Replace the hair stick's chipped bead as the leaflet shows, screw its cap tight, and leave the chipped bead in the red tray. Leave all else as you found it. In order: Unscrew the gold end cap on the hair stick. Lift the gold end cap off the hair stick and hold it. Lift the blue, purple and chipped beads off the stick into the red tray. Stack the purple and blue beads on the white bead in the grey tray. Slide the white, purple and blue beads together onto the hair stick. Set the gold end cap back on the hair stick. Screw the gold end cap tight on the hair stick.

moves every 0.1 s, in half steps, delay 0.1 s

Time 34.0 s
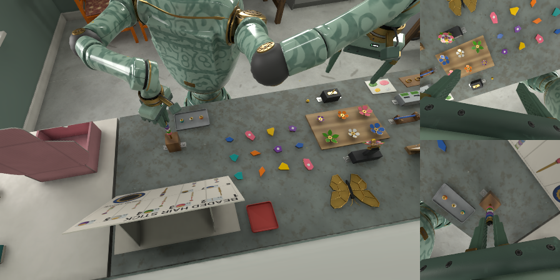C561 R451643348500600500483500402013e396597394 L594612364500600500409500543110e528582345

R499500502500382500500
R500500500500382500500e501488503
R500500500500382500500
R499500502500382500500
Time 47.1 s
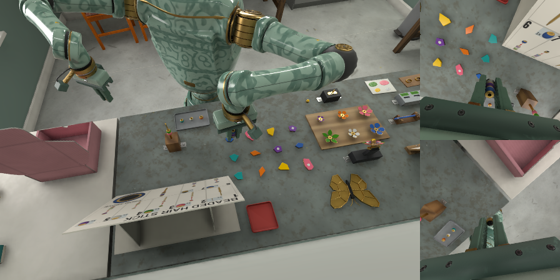C561 R398637372500600500408500538013e355579430 L514642329499600500405499470017e580598362

L584528438499492497500
L573536427501494498500
L562542421499494497500
L545548415498494499500
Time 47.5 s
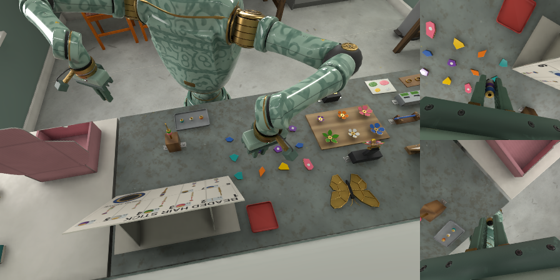C561 R398637372500600500408500538013e355579430 L531649315499600501406500465017e583601365

L531552409498494499500
L519554406498494499500
L512558408496494499500
L504568416496494499500
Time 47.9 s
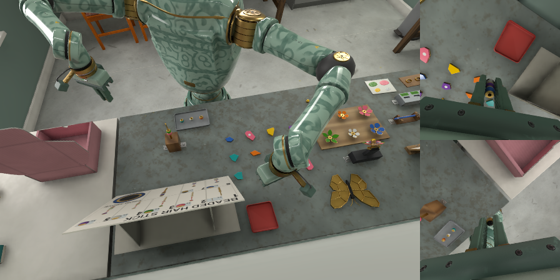C561 R398637372500600500408500538013e355579430 L537659298499600501408500461017e576602358

L496576428498494499500
L488576448498492499500
L484570470496494499500
L488542487
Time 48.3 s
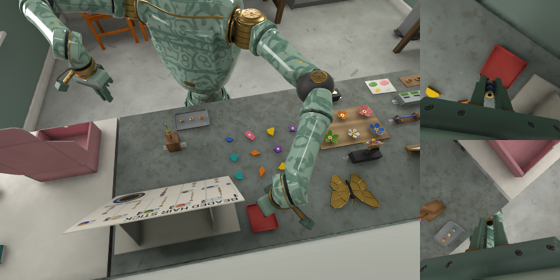C561 R398637372500600500408500538013e355579430 L536675282499600501410500457017e563608349

L494514498498498499500
hold
hold
L498514499
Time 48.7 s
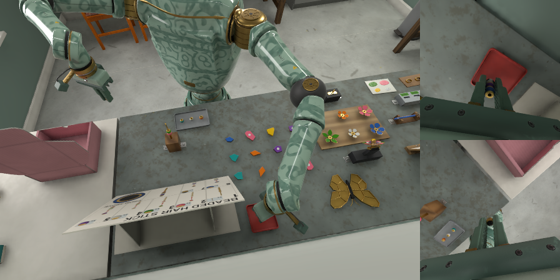C561 R398637372500600500408500538013e355579430 L535680281500600499411500455017e560611348

L497528497
L497526497
L499518502
L499508502
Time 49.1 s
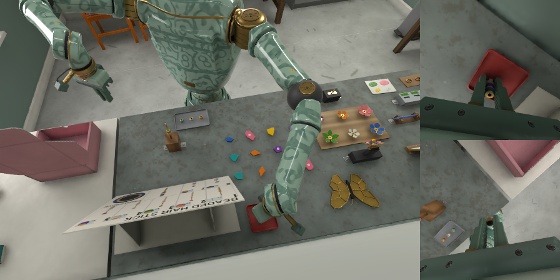C561 R398637372500600500408500538013e355579430 L534685280500600500411500455017e558614347

hold
hold
L500500500
hold
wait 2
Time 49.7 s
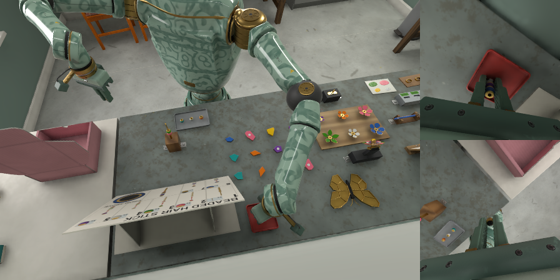C561 R398637372500600500408500538013e355579430 L534685280500600499411500455017e558614347

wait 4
L500498500500500500510
L500498500500500500508
hold
L501490503
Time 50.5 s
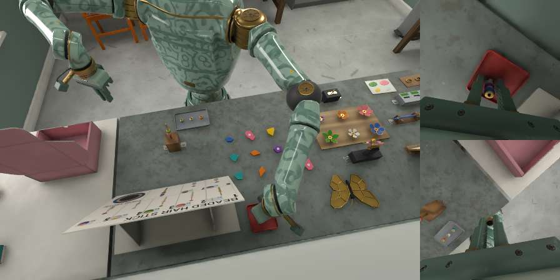C561 R398637372500600500408500538013e355579430 L534685280500600500411500455025e558614347

L501476503
L501476503
hold
L500496500
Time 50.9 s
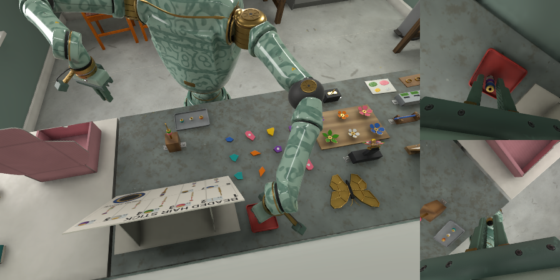C561 R398637372500600500408500538013e355579430 L534682281500600499411500455025e559612347

L500498500500500500484
hold
hold
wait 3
L500480500
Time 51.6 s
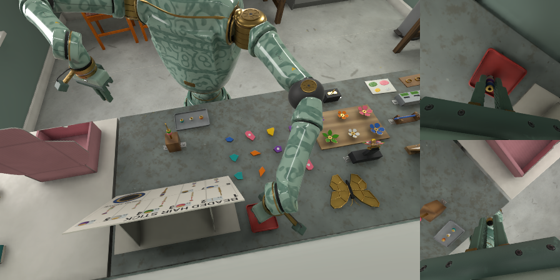C561 R398637372500600500408500538013e355579430 L534682280500600499411500455017e559612347

L502460507
L508452540
L514454576
L507466599
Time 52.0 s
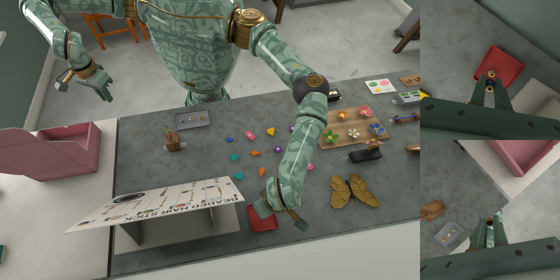C561 R398637372500600500408500538013e355579430 L535674286500600499411500455017e569607353

L493478609
L476488608
L464496606
L453498602502504501500
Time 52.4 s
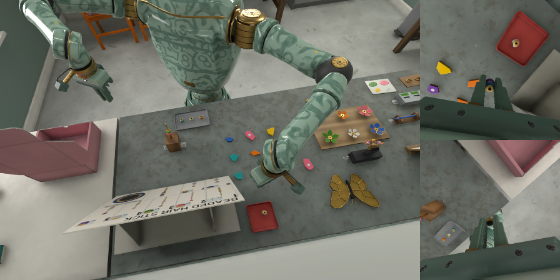C561 R398637372500600500408500538013e355579430 L533670306500600498411499455017e580606361

L446498597502508501500
L438498594502510501500
L432498589502510501500
L426500587502510501500
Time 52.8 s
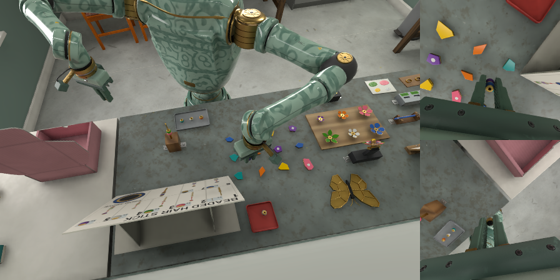C561 R398637372500600500408500538013e355579430 L520669329500600498408499460017e583607364

L425500585502510501500
L422500581502510501500e452494458
L420500581502510501500
L419500578502510501500
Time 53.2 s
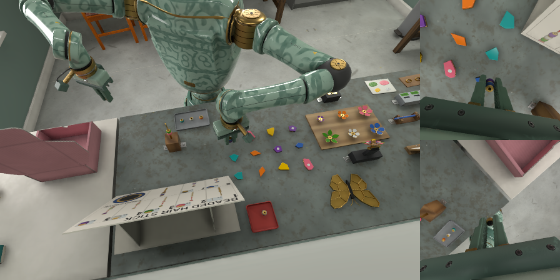C561 R398637372500600500408500538013e355579430 L505669345500600499406500466017e576607358

L419502578502510501500
L418500580500510500500
L418502580502510501500
L418506580501510503500
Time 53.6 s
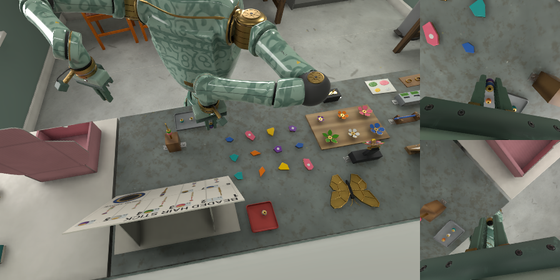C561 R398637372500600500408500538013e355579430 L486669364501600499403500474017e552607344

L421512577501510503500
L435524565502510501500
L452534548502510501500
L475524527
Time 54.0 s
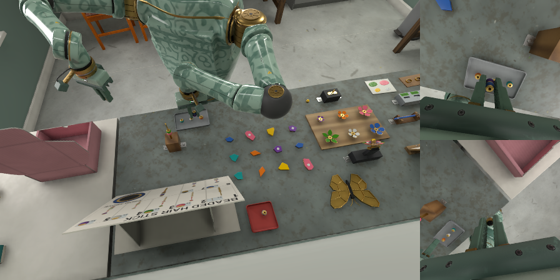C561 R398637372500600500408500538013e355579430 L472672377500600499402500481017e533611340

hold
L499500502
hold
L500502500
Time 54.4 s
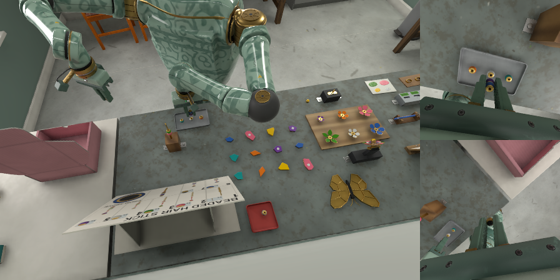C561 R398637372500600500408500538013e355579430 L469675381500600500401500483017e528613340

L498516499
L497528497
L498526499
L500516500
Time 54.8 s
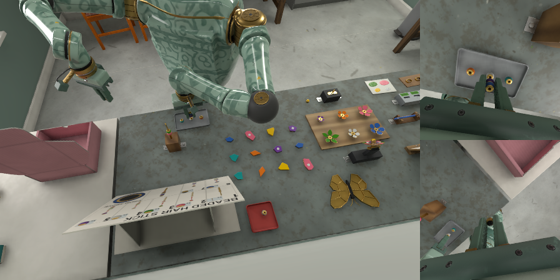C561 R398637372500600500408500538013e355579430 L468679380500600500401500483017e528615340

L500510500
L502510501
hold
hold
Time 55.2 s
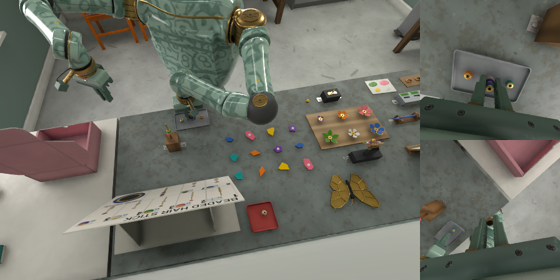C561 R398637372500600500408500538013e355579430 L468682380499600500401499483017e528617340

L500500500
hold
hold
hold
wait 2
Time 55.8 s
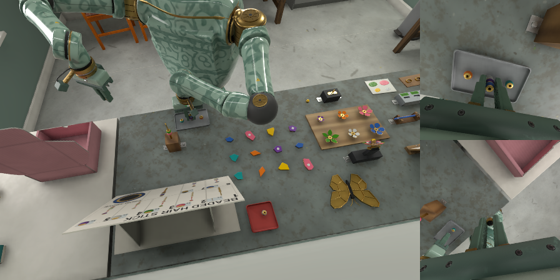C561 R398637372500600500408500538013e355579430 L468682380500600500401500483017e528617340

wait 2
L500500500500500500510
L500500500500500500508
hold
L501498503
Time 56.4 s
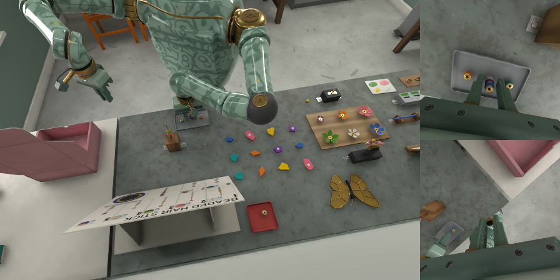C561 R398637372500600500408500538013e355579430 L468682380500600500401500483025e528617340

L501500503
L501512503
L501522503
L502516501
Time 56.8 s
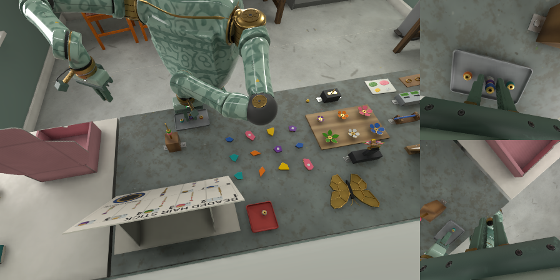C561 R398637372500600500408500538013e355579430 L468684380500600500401500483025e528618341

hold
hold
L499498502500500500484
hold
hold
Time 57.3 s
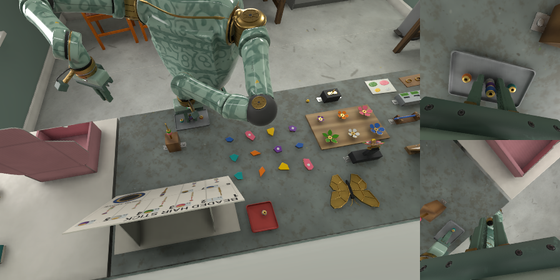C561 R398637372500600500408500538013e355579430 L468685380500600500401500483016e528619341

hold
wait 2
L500466500
L500430500
L499410497
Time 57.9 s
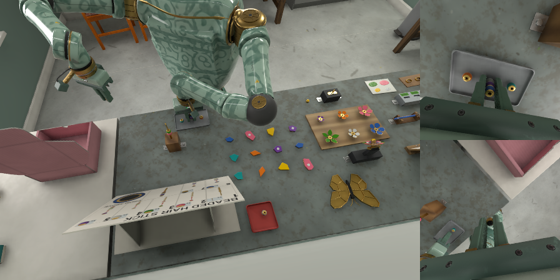C561 R398637372500600500408500538013e355579430 L468682380500600500401500483017e528617340

L498404495
L495402490
L489404483
L485406473
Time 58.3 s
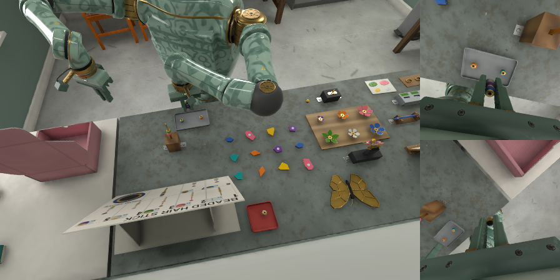C561 R398637372500600500408500538013e355579430 L467662379499600500401499483017e529604340

L479412460
L471424446
L467438436
L460458425
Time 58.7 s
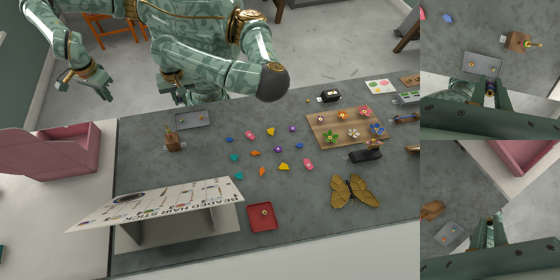C561 R398637372500600500408500538013e355579430 L462641368500600500401500483017e529590342

L459476418
L462490426
L470498439
L483502466
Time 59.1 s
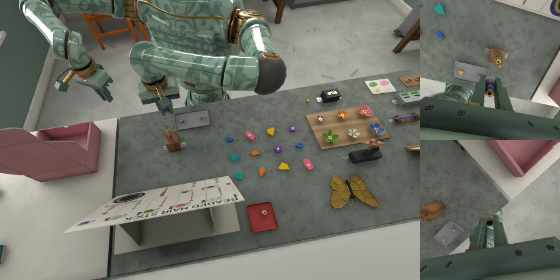C561 R398637372500600500408500538013e355579430 L454636353500600500401500483017e526587343

L495502490e497512497
Le497512497
hold
L500502500
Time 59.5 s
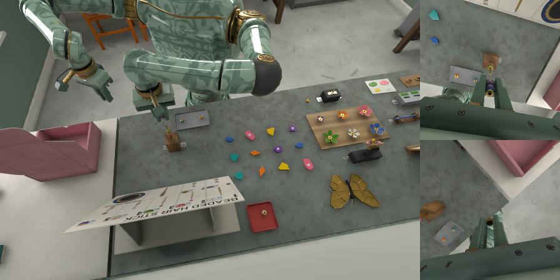C561 R398637372500600500408500538013e355579430 L452637348500600500401500483017e524588343

L500516500
L500532500
L500534500
L502524501
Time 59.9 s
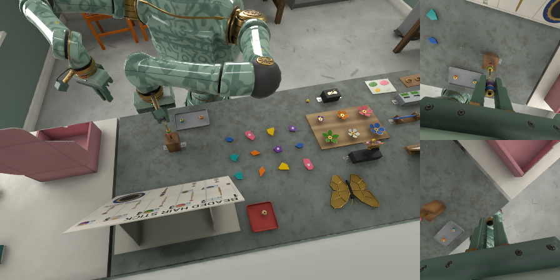C561 R398637372500600500408500538013e355579430 L452640348500600499401500483017e524590342

L501512503
hold
hold
hold
